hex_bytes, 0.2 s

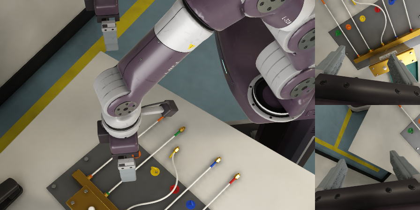R -111 798 704, 0 100 0, 11 0 -99, 94. L -64 824 397, 0 100 0, 11 0 -99, 94. Base. Camera 1008, 0 85 53, 100 0 0

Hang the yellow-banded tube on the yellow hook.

80080480080080080000080080480180080080000080081F7E9
